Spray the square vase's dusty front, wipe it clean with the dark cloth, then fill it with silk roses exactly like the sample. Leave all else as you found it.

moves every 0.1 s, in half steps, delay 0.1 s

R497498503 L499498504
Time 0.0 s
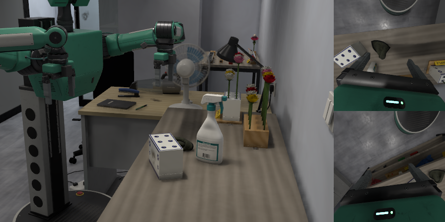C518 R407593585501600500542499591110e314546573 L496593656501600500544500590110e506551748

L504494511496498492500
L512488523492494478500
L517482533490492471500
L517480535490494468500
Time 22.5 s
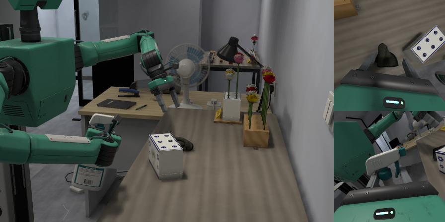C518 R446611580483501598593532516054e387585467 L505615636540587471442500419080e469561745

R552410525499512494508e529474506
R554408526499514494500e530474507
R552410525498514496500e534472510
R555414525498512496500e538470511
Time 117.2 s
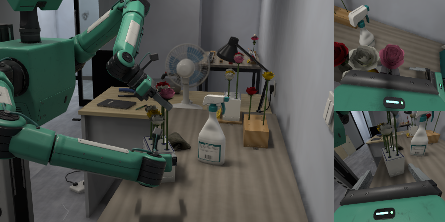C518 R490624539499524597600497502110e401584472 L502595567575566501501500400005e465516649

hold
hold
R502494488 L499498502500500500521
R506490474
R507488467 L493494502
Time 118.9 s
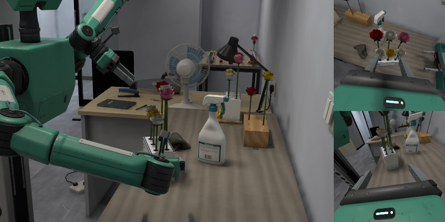C518 R495619520499524597600497502110e404583474 L469575581575566501501500400060e452498661

hold
hold
hold
R496494505 L496498505
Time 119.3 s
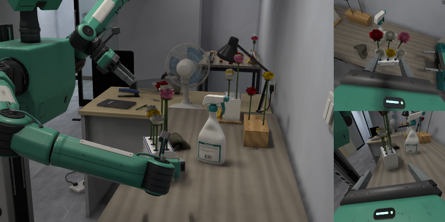C518 R495619520499524597600497502110e404583474 L470575581575566501501501400060e453498661

R498494506
hold
hold
hold
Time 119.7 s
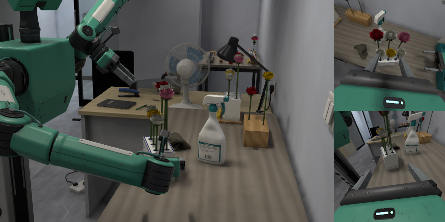C518 R495619520499524597600497502110e404583473 L469575581575566501501501400060e452498661

hold
hold
hold
hold
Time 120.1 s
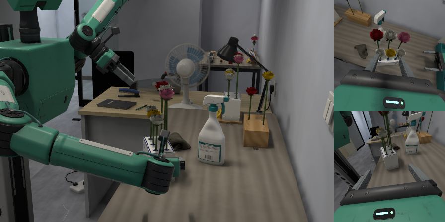C518 R495619520499524597600497502110e404583473 L469575581575566501501501400060e452498661

hold
hold
hold
hold
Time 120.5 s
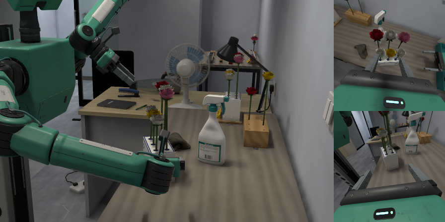C518 R495619520499524597600497502110e404583473 L469575581575566501501501400060e452498661

done
